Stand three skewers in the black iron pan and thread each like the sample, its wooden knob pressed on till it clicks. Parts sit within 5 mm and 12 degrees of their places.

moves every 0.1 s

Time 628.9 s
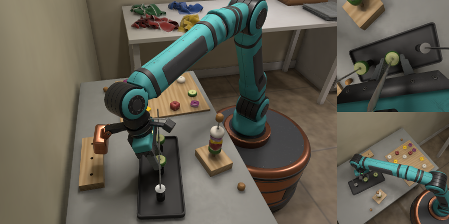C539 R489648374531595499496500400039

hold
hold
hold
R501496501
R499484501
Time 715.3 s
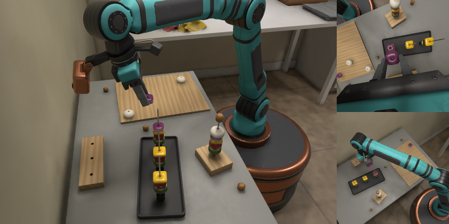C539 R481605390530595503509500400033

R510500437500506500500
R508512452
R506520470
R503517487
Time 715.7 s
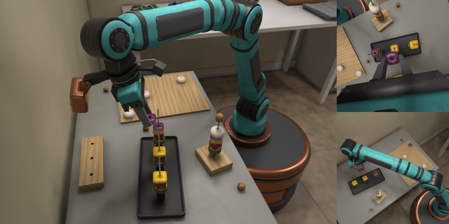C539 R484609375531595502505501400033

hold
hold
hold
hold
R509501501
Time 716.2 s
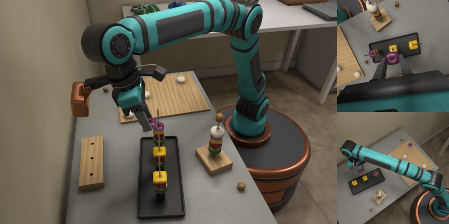C539 R484611374531595502505500400033

R516503501
R518506502
R514508502
R508511501
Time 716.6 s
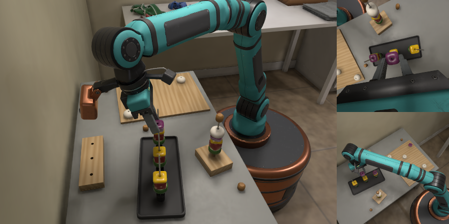C539 R489613374531595502505500400033

R504512501
R502516501
R501523501
R501533501
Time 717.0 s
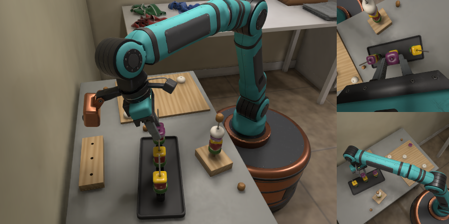C539 R489620374531595502505500400033

R501540501
R501539501
R501533501
R501520501
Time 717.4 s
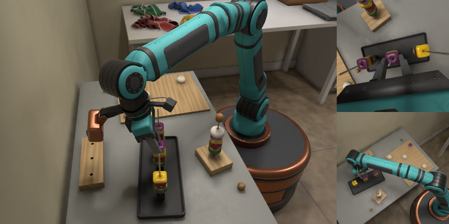C539 R489633374531595502505500400033

hold
hold
R501499501
hold
hold
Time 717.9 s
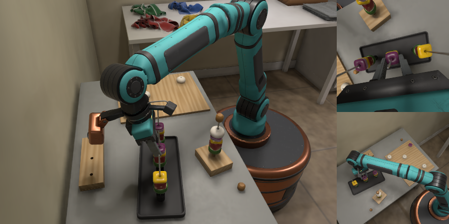C539 R489635374531595502505500400033

R501499501500500500514
R501498501500500500513
hold
hold
R495493502
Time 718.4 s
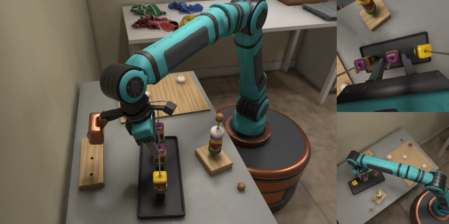C539 R489635374531595502505500400046

R485483503
R477479514500501500500
R474484534500503500500
R476494552500506500500
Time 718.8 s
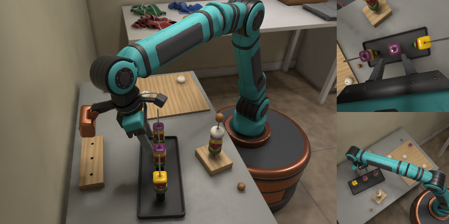C539 R483630378531595502504500400046

R479502563500509500500
R482507565500512500500
R484510565500515500500
R485511565500516501500
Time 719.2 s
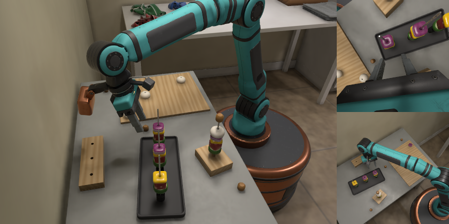C539 R475632399531595497491500400046

R485511566500517501500
R485511566500518501505
R485511566500519500500
R485511566501520500496
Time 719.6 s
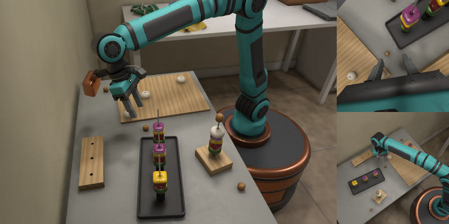C539 R470636421530595490470499405051

R485511566501520500500
R484511566501520501500
R484511566501520501500
R484511566501520501500
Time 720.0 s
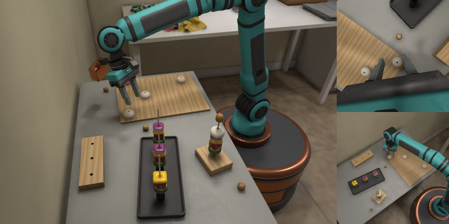C539 R464640443527595484448500414048

R485512566500519501500
R484512566500518500500
R484511566501517500500
R484511566501516500500
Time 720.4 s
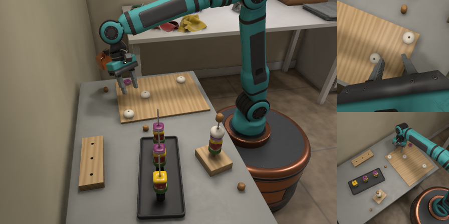C539 R458645465523595478431500428048

R484512566501515501500
R485512566501513501500
R485511565501510501500
R487510559501506500500
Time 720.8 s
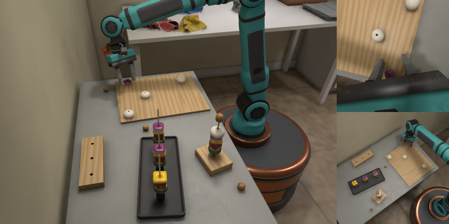C539 R453649487519595475420500440048

R489509549
R492506534
hold
R499500507
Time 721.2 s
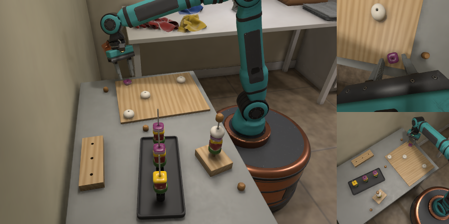C539 R450652500518595475419500442048

hold
hold
hold
R501507501
